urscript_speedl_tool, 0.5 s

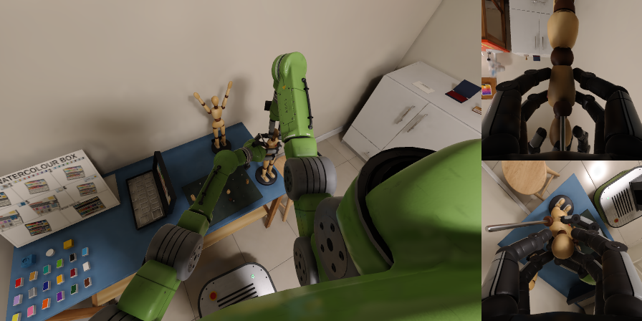R 132 556 509, 0 100 0, -16 0 -99, 25, tips 18 -20 147, 18 21 147, -18 20 146, -18 -20 146. L 132 632 509, 72 34 60, -64 0 77, 23, tips 19 20 146, 18 -20 146, -18 -22 145, -18 21 146. Base. Head -23 56. Camera 1641, 0 83 56, 100 0 0

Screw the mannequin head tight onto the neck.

speedl(in_tool([-0.001, 0.002, 0.001, 0.00, 0.00, -2.10]), a=5) # right
rq_move(212) # right
set_thumb([0.000, 0.006, 0.000]) # right
set_index([0.000, -0.005, 0.000]) # right
set_middle([0.000, -0.004, 0.000]) # right
set_ring([0.000, 0.004, 0.000]) # right
speedl(in_tool([0.000, 0.000, 0.000, 0.00, 0.00, 0.00]), a=5) # left
rq_move(237) # left
set_thumb([0.000, 0.000, 0.000]) # left
set_index([0.000, 0.000, 0.000]) # left
set_middle([0.000, 0.000, 0.000]) # left
set_ring([0.000, 0.000, 0.000]) # left
set_base([0.000, 0.000, 0.000])
set_head([0.00, 0.00])
